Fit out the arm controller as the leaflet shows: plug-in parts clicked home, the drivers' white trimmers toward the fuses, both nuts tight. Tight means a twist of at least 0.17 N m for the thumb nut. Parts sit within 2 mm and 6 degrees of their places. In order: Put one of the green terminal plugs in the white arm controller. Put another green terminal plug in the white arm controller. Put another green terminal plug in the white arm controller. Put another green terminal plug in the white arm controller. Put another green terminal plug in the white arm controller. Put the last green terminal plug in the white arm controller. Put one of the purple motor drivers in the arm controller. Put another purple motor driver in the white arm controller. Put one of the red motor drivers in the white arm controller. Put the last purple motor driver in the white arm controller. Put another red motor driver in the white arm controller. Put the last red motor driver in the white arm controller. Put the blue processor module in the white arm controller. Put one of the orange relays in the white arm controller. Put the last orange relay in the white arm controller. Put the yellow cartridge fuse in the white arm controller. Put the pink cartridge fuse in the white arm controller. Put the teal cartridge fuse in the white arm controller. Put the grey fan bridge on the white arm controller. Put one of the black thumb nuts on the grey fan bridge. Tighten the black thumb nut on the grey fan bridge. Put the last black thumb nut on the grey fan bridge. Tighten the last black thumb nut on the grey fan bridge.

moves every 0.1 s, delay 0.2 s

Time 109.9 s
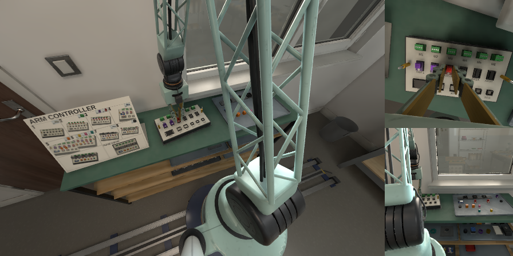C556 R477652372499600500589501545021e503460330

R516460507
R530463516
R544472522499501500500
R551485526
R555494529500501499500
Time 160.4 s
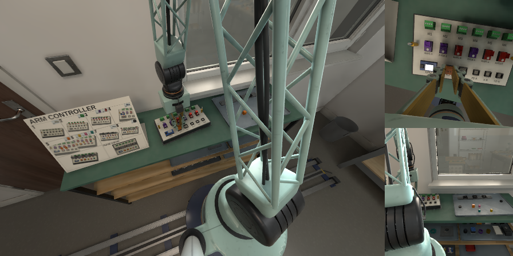C556 R480651356500600500589500545019e503456321

R500510500
R500508500
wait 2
R500503500
R500499500
R500498500
hold
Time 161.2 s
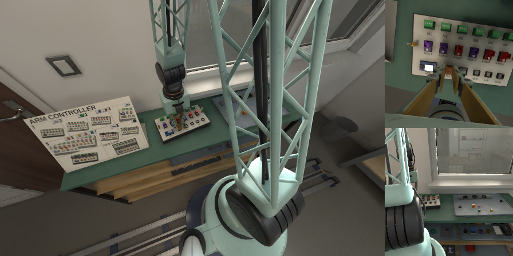C556 R480652356500600500589500545019e502457322

hold
R500500500
hold
hold
hold
R500500500500500500510
R500500500500500500508
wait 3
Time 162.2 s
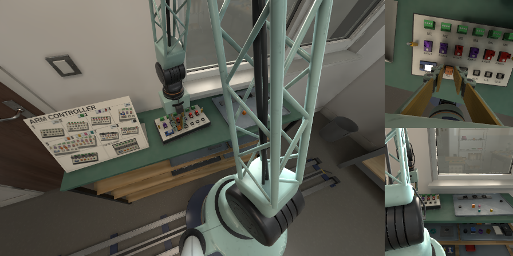C556 R480652356500600500589500545029e502457322

hold
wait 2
R501484500
R504468501500500500505
R519460505500501500500
R535464513
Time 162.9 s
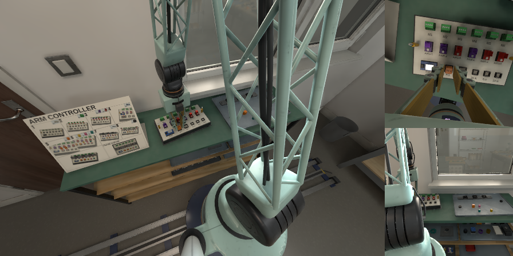C556 R480645356500600500589500545027e507453316

R548474517499501500500
R554486519499502499500
R556496520500502498500
R556499518500502497500
R556500518501502497500
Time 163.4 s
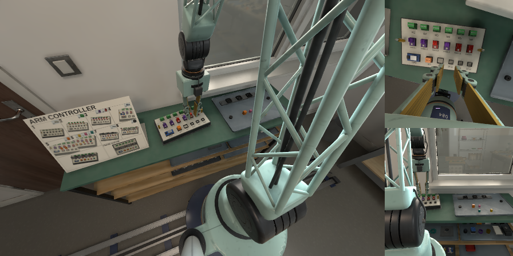C556 R505633365498600499590502543032e527447309

R557501520501502497500
R558500520
R558501521500502496500
R561501520
R562501520501502496500
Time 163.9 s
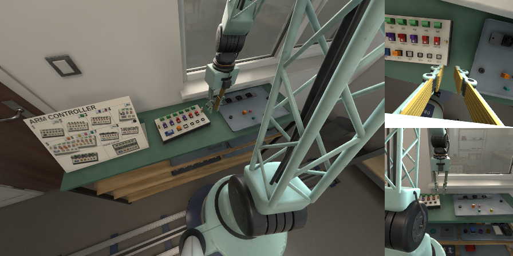C556 R536633376497600499592503540032e542448315

R563501521501502496500
R563501521501502496500
R563504521500502496500
R562510521501502496500
R557520520501502496500
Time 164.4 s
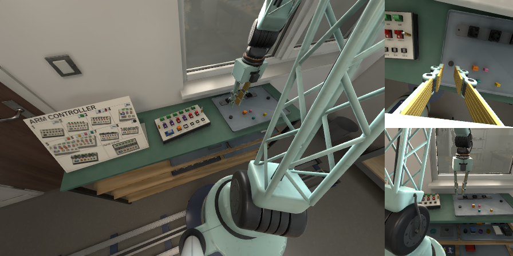C556 R569633388497600499593503537032e559451323

R543530514
R528535508
R513532504
R504523501
R499514499
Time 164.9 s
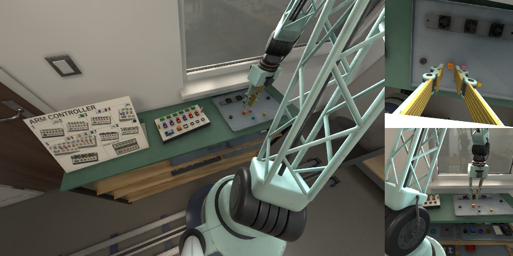C556 R589648395498600499594502535032e572461338

R500507499
hold
R500501500
hold
hold
